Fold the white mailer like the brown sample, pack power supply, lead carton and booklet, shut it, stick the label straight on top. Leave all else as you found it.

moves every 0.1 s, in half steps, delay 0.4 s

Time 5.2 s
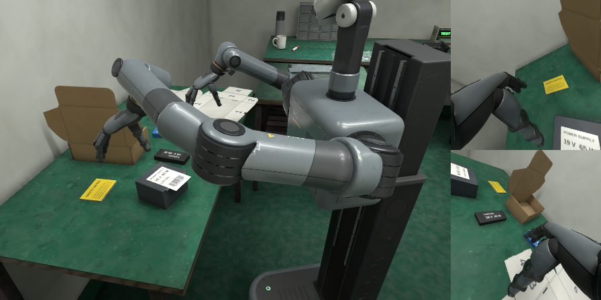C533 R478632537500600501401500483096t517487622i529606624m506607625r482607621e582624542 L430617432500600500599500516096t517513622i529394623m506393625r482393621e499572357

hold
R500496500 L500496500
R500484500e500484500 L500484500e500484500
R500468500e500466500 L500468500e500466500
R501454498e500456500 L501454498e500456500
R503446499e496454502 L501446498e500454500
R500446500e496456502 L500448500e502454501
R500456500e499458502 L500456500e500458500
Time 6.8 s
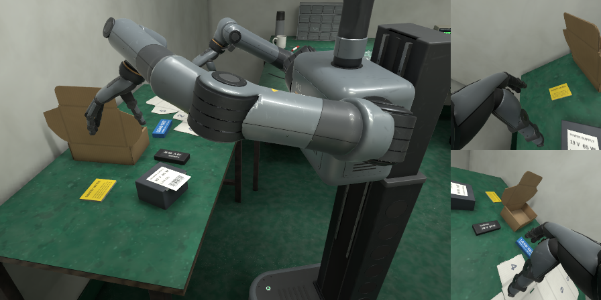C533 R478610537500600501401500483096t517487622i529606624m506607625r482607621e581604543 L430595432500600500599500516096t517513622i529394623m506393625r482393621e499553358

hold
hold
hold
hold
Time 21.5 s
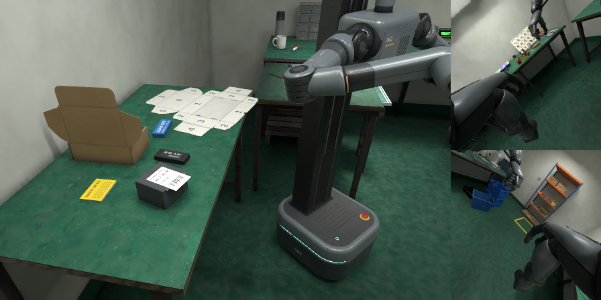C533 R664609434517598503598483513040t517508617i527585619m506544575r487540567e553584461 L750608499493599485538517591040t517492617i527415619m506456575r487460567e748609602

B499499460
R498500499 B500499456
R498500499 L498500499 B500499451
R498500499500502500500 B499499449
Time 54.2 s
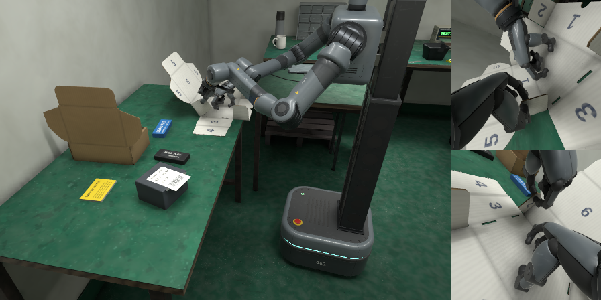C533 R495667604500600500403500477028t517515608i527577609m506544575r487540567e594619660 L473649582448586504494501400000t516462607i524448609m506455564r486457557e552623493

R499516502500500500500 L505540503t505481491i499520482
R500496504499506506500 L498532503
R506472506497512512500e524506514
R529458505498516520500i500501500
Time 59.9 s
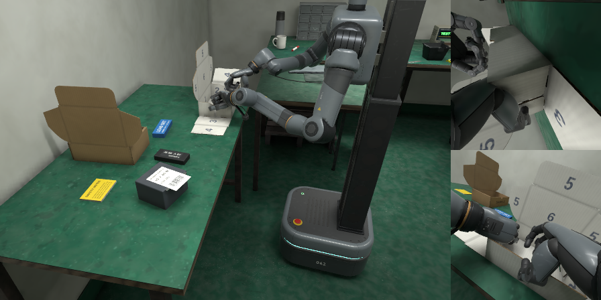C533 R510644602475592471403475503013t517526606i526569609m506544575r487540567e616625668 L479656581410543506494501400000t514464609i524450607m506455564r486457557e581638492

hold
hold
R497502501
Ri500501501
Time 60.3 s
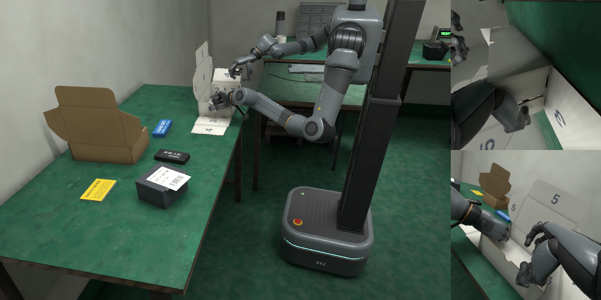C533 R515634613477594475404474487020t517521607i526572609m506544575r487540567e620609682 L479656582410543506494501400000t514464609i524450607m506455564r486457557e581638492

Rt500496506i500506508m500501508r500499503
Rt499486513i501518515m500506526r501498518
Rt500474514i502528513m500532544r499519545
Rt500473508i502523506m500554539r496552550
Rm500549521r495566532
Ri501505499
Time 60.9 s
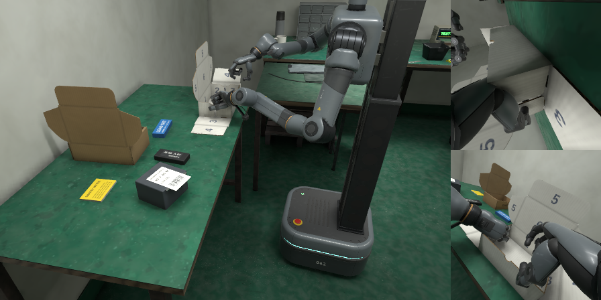C533 R515634613477594475404474487022t517520609i526574612m506544577r487540568e620609682 L479656582410543506494501400000t514464609i524450607m506455564r486457557e581638492

Rt500497499m500516500
Rr499507498
hold
R493498505t500508502i500497501m500496500r500498500
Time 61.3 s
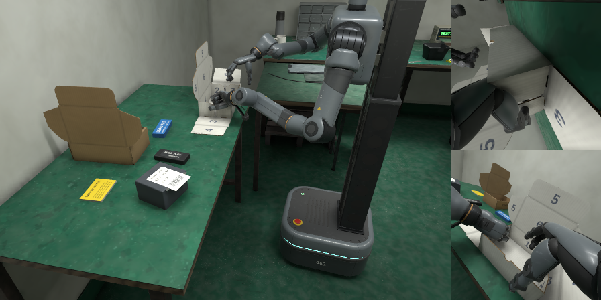C533 R515634613478594475404474487093t517490623i529604624m506596625r483594623e620609682 L479656582410543506494501400000t514464609i524450607m506455564r486457557e581638492

R478484522502496501500t500514502i499492502m500489500r501491500
R465470537503490502500t500516501i499489501m500489500r501488500
R459464543502488504500t500512500i499488500m500489500r501489500
R462468545502490504500t500510500i499491500m500489500r501488500
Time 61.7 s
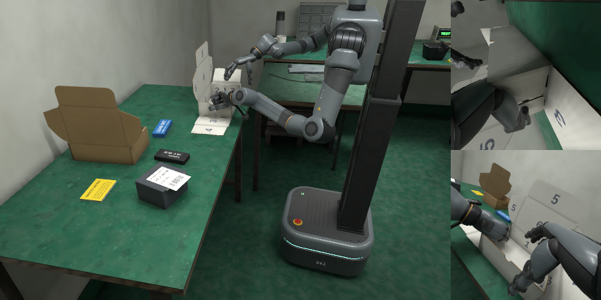C533 R515634613477594475404474487096t517488622i529606624m506607625r482606621e620609682 L479656582410543506494501400000t514464609i524450607m506455564r486457557e581638492

R477478547503488506500t500511500i499490500m500488500r501488500e503450523
R494488550503486506500t500514500i499489500m500488500r501489500
R500492551503484506500t500512500i499491500m500488500r501488500
R500492551505484507500t500509500i499490500m500488500r501488500
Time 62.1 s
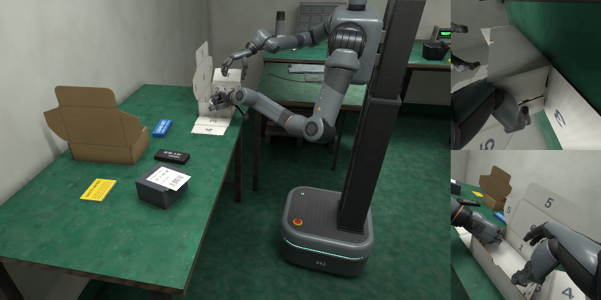C533 R509629619477594475406472481073t517504624i528593625m506594625r483595621e617602685 L479656582410543506494501400000t514464609i524450607m506455564r486457557e581638492

R501492549504484509500t500509500i499488500m500487500r501488500
R500492548502484508500t500508500i499487500m500494500r501490500
R499498550502484508500t500503500i499493500m500494500r500495500
R497504549504484509500t500500499i500497499m500498499r500496500
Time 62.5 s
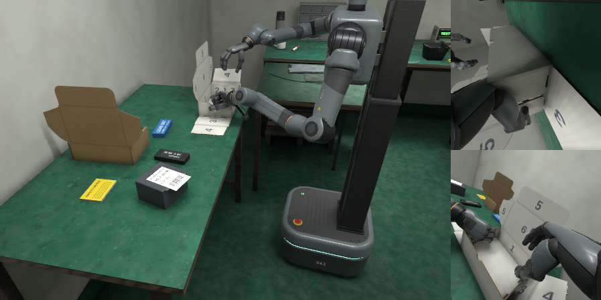C533 R507625630475594475410469471045t517519624i527581625m506579625r484580621e620592690 L479656582410543506494501400000t514464609i524450607m506455564r486457557e580638492

R496506551504484509500t500506498i500496498m500495499r500498500
R497508549503484511500t500502500i500498500m500498500
R498508547501484510500t500503500i500497500m500499500
R496508546501484510500t501508498i500494499m500498499
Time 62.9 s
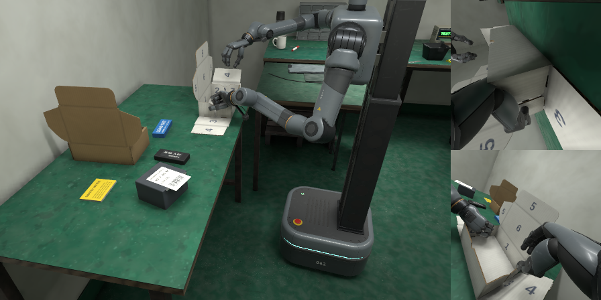C533 R507623640472592474416463459024t517527624i525567625m506568625r486567621e624582693 L479656582410543506494501400000t514464609i524450607m506455564r486457557e581638492

R496506546501484510500t500499500i500501500m500501500
R496508546501484510500
R497510545500484512500m500501501
R495516544497484512500i500501500
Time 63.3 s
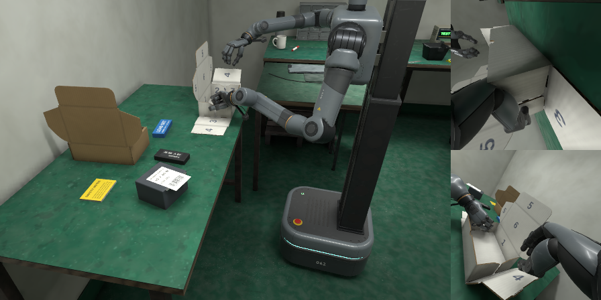C533 R507624651468591472425458449018t517530623i525564625m506564625r486565621e626582693 L479656582410543506494501400000t514464609i524450607m506455564r486457557e581638492

R495520541497484512500
R495526541496484511500e478532487
R493526540495484513500
R492526537495484513500
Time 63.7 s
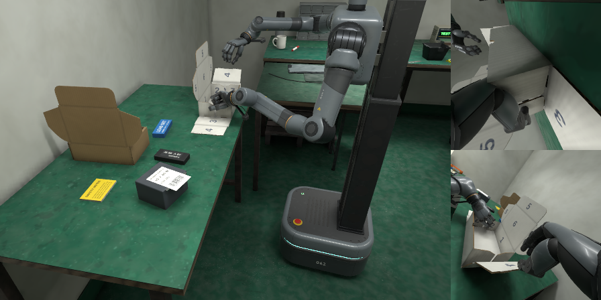C533 R507625660464588469435452441019t517530623i525565624m506565625r486565621e626590691 L479656582410543506494501400000t514464609i524450607m506455564r486457557e581638492

R494530534493486512500
R492532530491486511500
R490540517492486509500
R487546506491488508500
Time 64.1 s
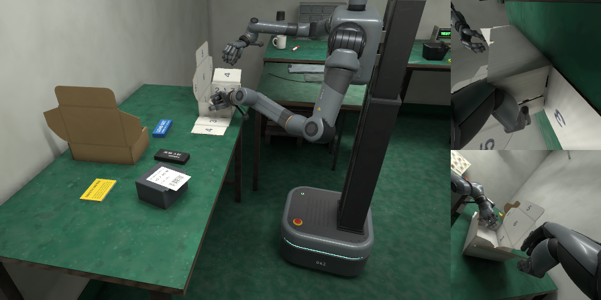C533 R506629669459583461448444435019t517529623i525565624m506565625r486565621e621598688 L479656582410543506494501400000t514464609i524450607m506455564r486457557e581638492

R488546497492488507500
R487544490493490505500
R487540479493492500500
R487530467495494497500
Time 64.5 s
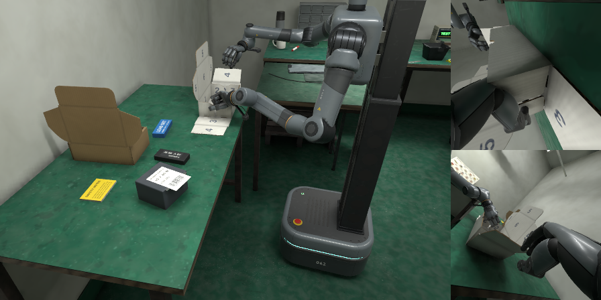C533 R505636675457576451461436434019t517529623i525565624m506565625r486565621e612603683 L479656582410543506494501400000t514464609i524450607m506455564r486457557e581638492

R487508455501494494500
R486488445507494492500e507496508
R484478440510492490500
R483476434513492489500
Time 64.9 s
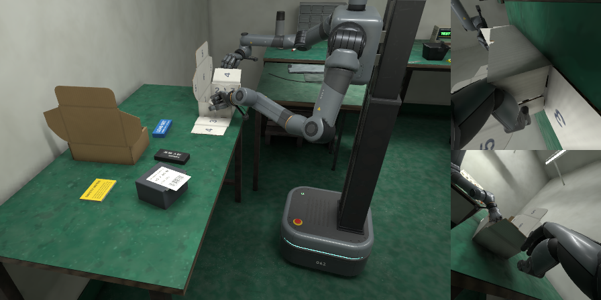C533 R503644672458571443469430436019t517529623i525565624m506565625r486565621e602607677 L479656582410543506494501400000t514464609i524450607m506455564r486457557e581638492

R479484432514490487500
R478498430514486487500
R478510430513486489500
R481514438512488491500
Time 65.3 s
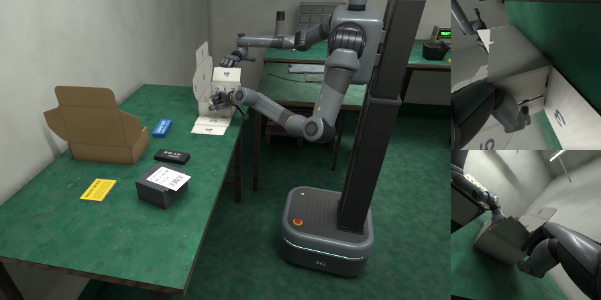C533 R501644661465575444469434432019t517529623i525565624m506565625r486565621e602606677 L479656582410543506494501400000t514464609i524450607m506455564r486457557e581638492

R489510463
Rm500502500
Ri500504502
Ri500505502
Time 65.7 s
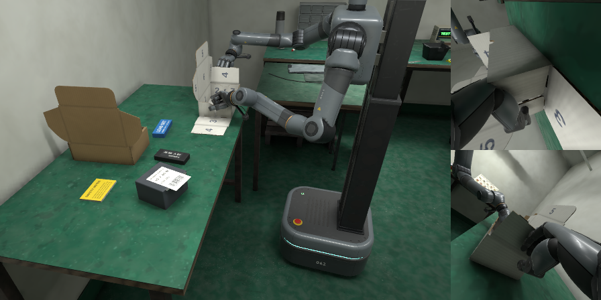C533 R497643647476583450470444423019t517529623i525565624m506565625r486565621e598605676 L479656582410543506494501400000t514464609i524450607m506455564r486457557e581638492

R497506494i500506502
R496500486501500498500
R496498479504498498500i501508502m500502500
R498502471506496494500i501510503m500502501e496492502
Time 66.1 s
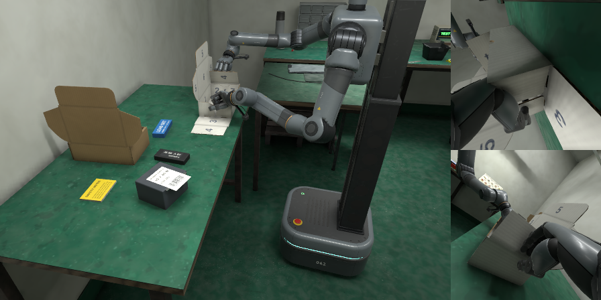C533 R496643643479585451471447420017t517529623i525561623m506564624r486565621e596605675 L479656582410543506494501400000t514464609i524450607m506455564r486457557e580638492

R503510467507494495500i501512503e495492501
R502524473507494495500i501514503 L497522494
R497532485512494495500i501513502m500499500
R494528494524496495500i501506501 L498522496
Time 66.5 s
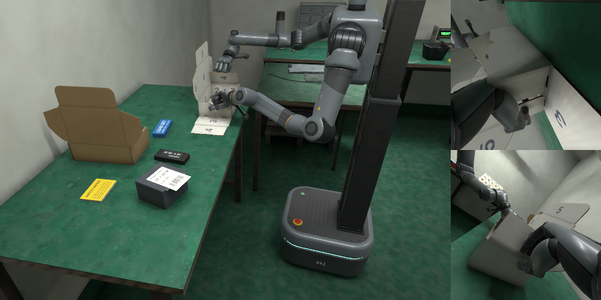C533 R496642641481586453470449419016t517529623i525558623m506564624r486565621e595604675 L479656582410543506493501400000t514464609i524450607m506455564r486457557e580638492

R496524495532496498500i500496499
R496520495529496498500t500501500r500498500 L498516496
R495518497525498501500t501505499i499493498r500496500 L498510496
R494518499521498503500t501507499m500498500 L498506496
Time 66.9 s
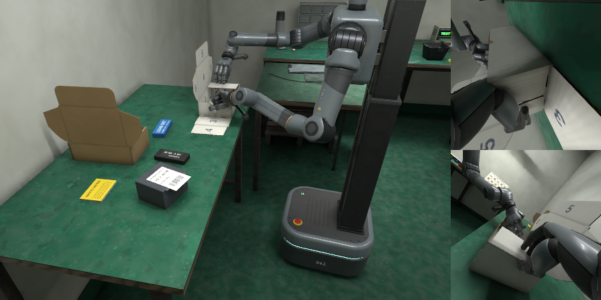C533 R497646636486590459473457414024t517528623i526572626m506565624r486565621e593602675 L479656581410543506494501400000t514464609i524450607m506455564r486457557e581638492

R497516498520498505500i500497499m500498499 L498502496
R497520498522498506500m500497499
R497522498521498508500t500505499r500498499 L497502498
R497524498521498508500
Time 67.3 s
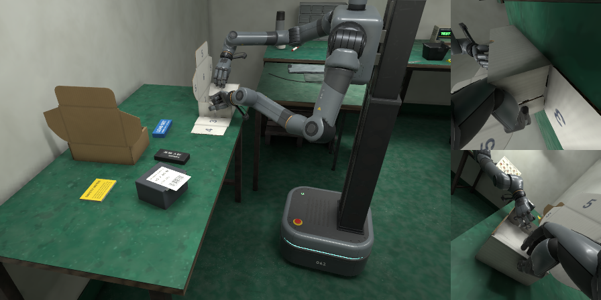C533 R496649636486597478475475407020t517529623i525566624m506566625r486563621e592600675 L479655581410543506494500400000t514464609i524449607m506455564r486457557e581638492

R497528498522498510500t500507498i500498500
R496534500521496515500t500506498m500499500r500500501
R496538502518496520500t500506499i500499500r500501500
R496534502514498524500t501505499r500499500e526510511
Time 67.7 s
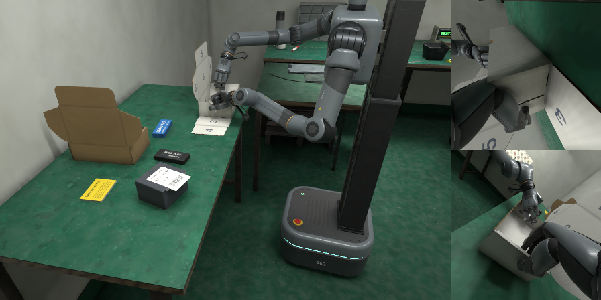C533 R495651636482598491477487404018t517530623i525565624m506565624r486562621e593599676 L479655581409542506494501400000t515464609i524449607m506455564r486457557e582638492

R498530503507500525500t501509498i500496499e530512513
R500520504500500516500t502513496i499493498m500498499
R500514507494502506500t502515496m500497499
R499512509493502500500t502515496i499492498r500498499
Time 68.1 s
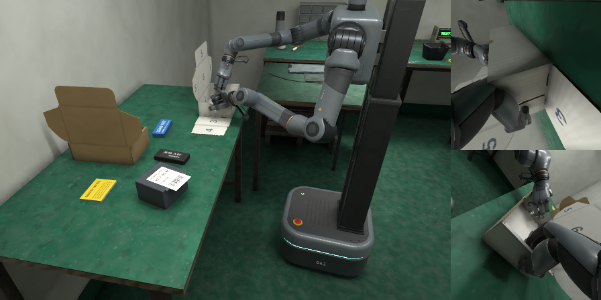C533 R494655636471596505480499402018t516530623i525565624m506564624r486562621e595600677 L479655581409541506494501400000t515464609i524449607m506455564r486457557e582638492

R501512510493500500500t502516496i499491498m500496499
Rt502516495
R499512509498500499500t503517495i499490497m500495498 L498506499
hold
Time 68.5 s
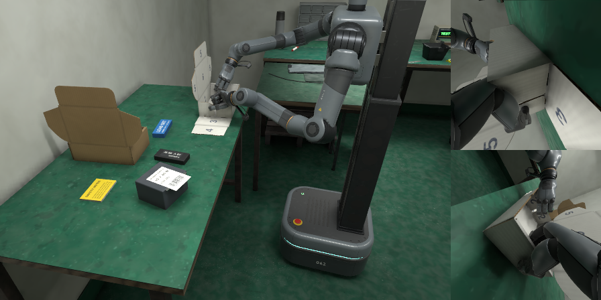C533 R493657636459591506480497402019t516529623i525566624m506565624r486562621e600601679 L479655581409541506494501400000t515464609i524449607m506455564r486457557e582639492

Rt503518494i499488497m500494498
hold
Rt504520493r500497499
R500510507498502499500i499487496m500494498
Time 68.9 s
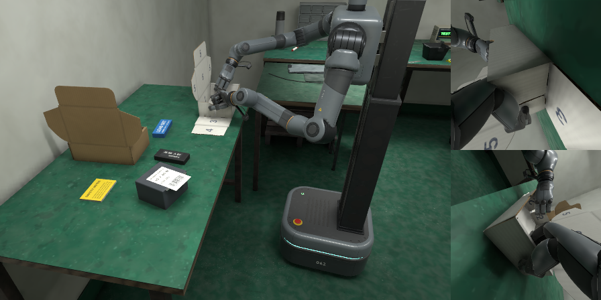C533 R494657636458591502481493402018t516531623i525566624m506565624r486562621e600602679 L479655581409541506494501400000t515464609i524449607m506455564r486457557e582639492

R500510504490502501500t504521493i499486496m500493498r500496499
R500508504480500502500t504522492
R500506507475500504500
R499506509475500504500t505524491i499485495m500492497r500495498
R499506509480502502500
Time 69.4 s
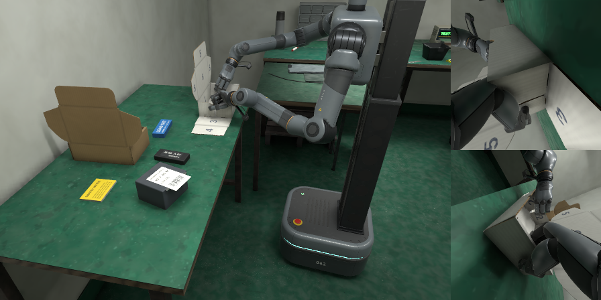C533 R494657636458591500480490402017t516531623i525566624m506565624r486562621e601602679 L479655581409541506494501400000t515464609i524449607m506455564r486457557e582639492

R500506507490502501500t506524491i499484495m500491496r501492497
R500506504505500499500
R498506499518500497500t506524490m500491496
R499508497525502493500t506525490i499486494
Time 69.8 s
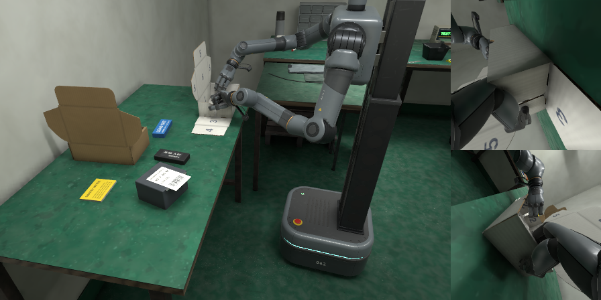C533 R494657637455588486481475405015t515533622i525565624m506565625r486565622e603606678 L479655581409541506494501400000t515464609i524449607m506455564r486457557e582639492

R499508497525502493500
Rt506527488i499486494
R499510502505502499500t506529488
R501510503 Lt505478485
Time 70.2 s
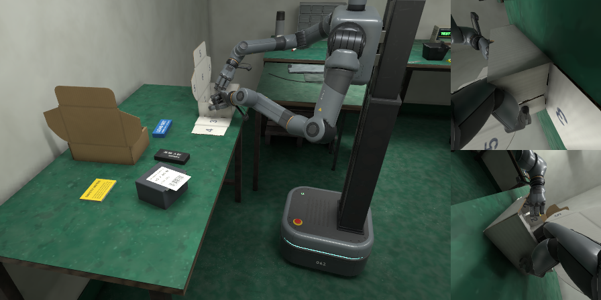C533 R494657637456590492481482403011t516534622i525562624m506563624r486562621e603605679 L479655581409541506494501400000t515464609i524449607m506455564r486457557e582639492

hold
hold
hold
hold
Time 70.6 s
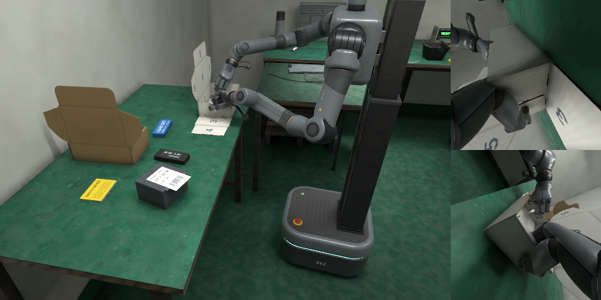C533 R494657637458591501480492402009t516535622i525561623m506561623r486561620e601602679 L479655581409541506494501400000t515464609i524449607m506455564r486457557e582639492

hold
Rt506528487i499486496m500493498r500495499
Rm500493498
Rt504521491i499491497m500495499r500496499
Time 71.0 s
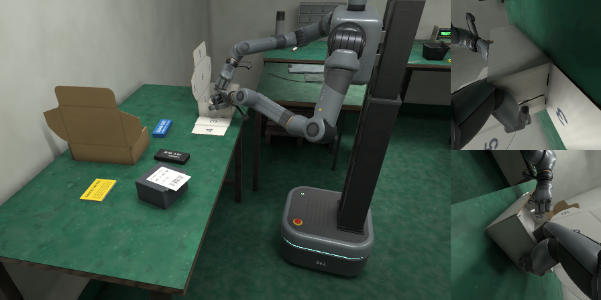C533 R494657637458591501480492402007t517536622i525559622m506560623r486560620e601602679 L479655581409541506494501400000t515464609i524449607m506455564r486457557e582639492

R498510496504500505500t502508497i500497498m500499499r500499499
R497514498509500512500t500500499i500501499m500501499r500501500
R494514499512500516500t500499500i500502500m500502500r500502500
R493516500513502517500t500499500i500503500m500503500r500503500e511502504
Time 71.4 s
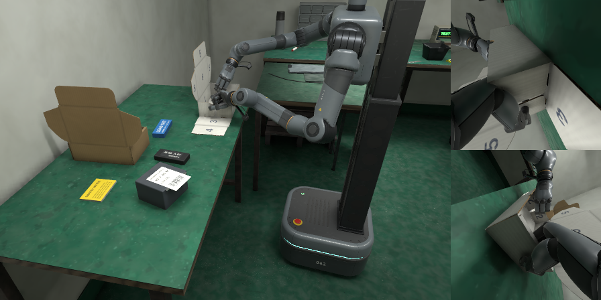C533 R494657637458591501480492402004t516537622i524557623m506559623r486560620e601602679 L479655581409541506494501400000t515464609i524449607m506455564r486457557e582639492

R493514500513502521500
R497516501514500527500m500501500
R498516499517500531500
R499518497518498529500i500498500
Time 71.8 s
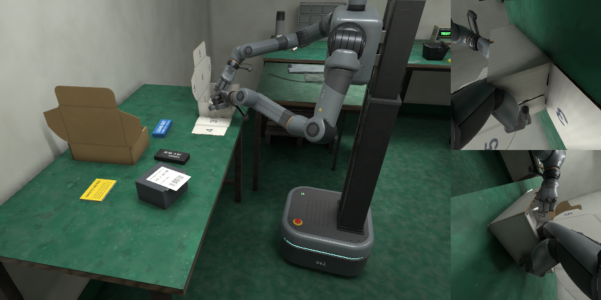C533 R493659637450586507481497402008t516535622i525559622m506560622r486561620e603603680 L479655581409540506494501400000t515464609i524449607m506455564r486457557e582639492

R499524497517498519500t501502500i500497500
R500530500514498513500t500503499
hold
R500526507502500504500t500505498
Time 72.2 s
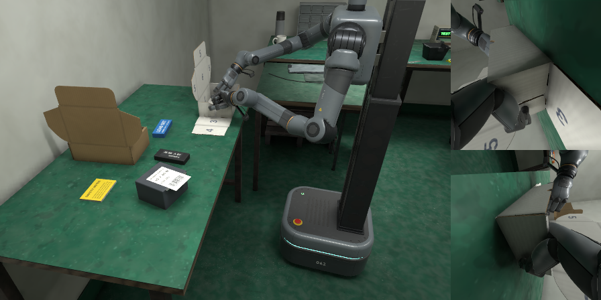C533 R491660637434573517480504402011t516534622i525560622m506562622r486563620e607606680 L479655581409540506494501400000t515464609i524449607m506455564r486457557e582639492

R500514507494502494500t500506498
R499500509487502483500t500506498
R499492509481500477500t501506498
R500486507479500476500t501506499
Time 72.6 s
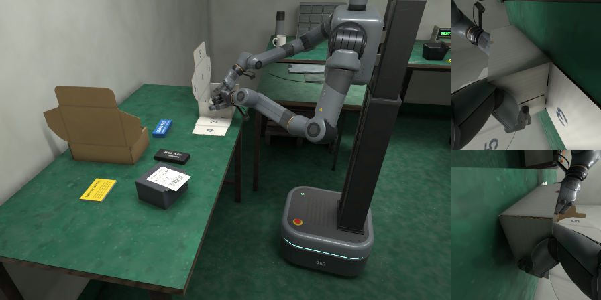C533 R491661637431569521480510403011t516532622i525558622m506562622r486563620e609608679 L479655581409540506494501400000t515464609i524449607m506455564r486457557e582639492

R501486503478500474500i500498499
R500488500478500474500t501495502i500506502m500501502r500499501
R504490498475498479500t501493502m500499502r500497501
R506494497472498488500
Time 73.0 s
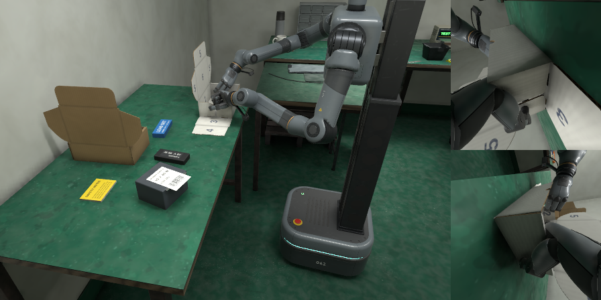C533 R492660638442580514480503402009t516535621i525559623m506562622r486563620e605604681 L479655581409540506494501400000t515464609i524449607m506455564r486457557e582639492

R506496501471498497500m500496501r500495500
R503498506473500503500m500495500r500495500
R500500507480500502500m500495500r500495500
R499502506490500501500m500494500r500500499
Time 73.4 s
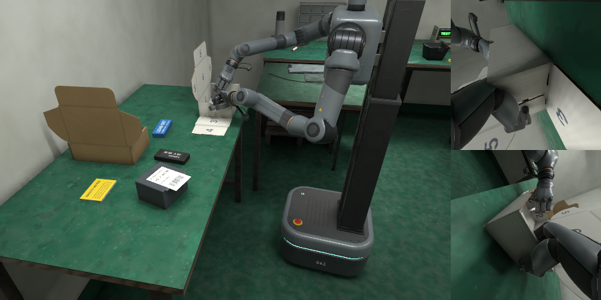C533 R493658637456590497480487403016t517530623i525565625m506561624r486561621e601602680 L479655581409541506494501400000t515464609i524449607m506455564r486457557e582639492

R500502504505500499500t500507499i500497499m500498499r500497499
R499504502521500496500t502520494i499489497m500495497r500495498
R498504499528500495500t503531487i499483494m500492495e487468511
R497504498526502494500t504531485i499484494m500489494r501493497
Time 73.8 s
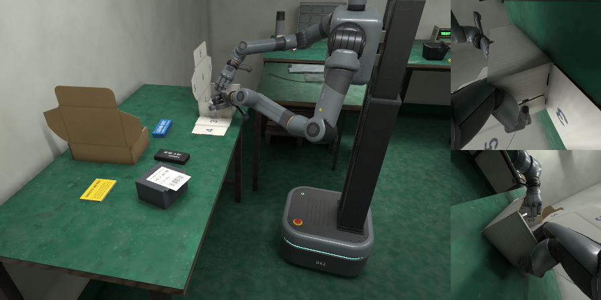C533 R494657637455588483481472406015t517529624i525565625m506557625r486559622e603606678 L479655581409541506494501400000t515464609i524449607m506455564r486457557e582639492

R498504496516502496500t504530486m500487494r501493497
hold
hold
hold
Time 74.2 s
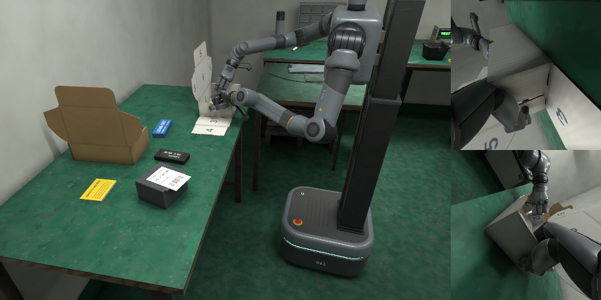C533 R494658637457590496481487403004t517536622i524556622m506557624r486558621e602602680 L479655581409541506494501400000t515464609i524449607m506455564r486457557e582639492

hold
R496510500510502510500t504527488i499491497m500491496r500495498
R493514500519502523500t503521492i500495498m500493497r500496499
R490520501521502531500t502516494i500497499m500494498r500497499 Lt504478485i499515489
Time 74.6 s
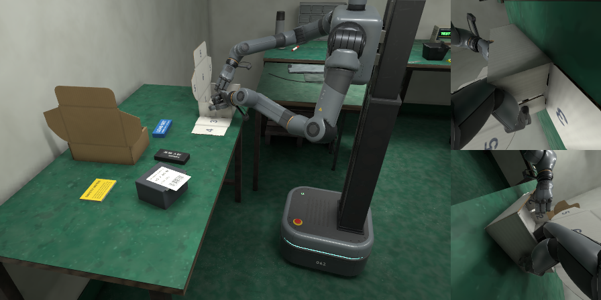C533 R494658637458591501480492402003t517536622i524555622m506556624r487557621e600600680 L479655581409541506494501400000t515464609i524449607m506455564r486457557e582639492

R489524503519500534500t501513496i500499500m500495498
R490528501518500533500t501510497i500499500m500495498
R492530502518500529500t501508498
R493526500516500521500t501507498i500499500m500494498r500498499
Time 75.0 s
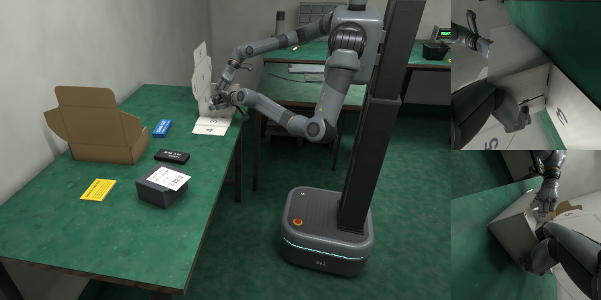C533 R493658637449585509480499402004t517536622i524556622m506556624r487557621e602600681 L479655581409540506494501400000t515464609i524449607m506455564r486457557e582639492

R495528501512498511500m500496499r500499500
R496532502509498508500i500501500
R495534504t500508498r500501500
R495534504504500505500
